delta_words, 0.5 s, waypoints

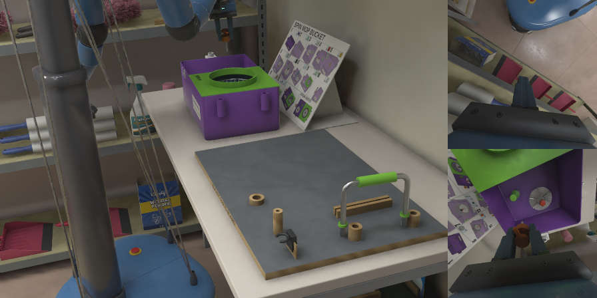R -20 438 1865, 6 99 14, -100 7 -5, 30. L -596 816 1904, 0 100 0, -78 0 -63, 0. Base. Camera 1487, -2 43 90, 100 6 0

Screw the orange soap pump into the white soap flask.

R left 59 down 17 away 108 tipnear 8 tipleft 3 close 30 L right 0 B500500500
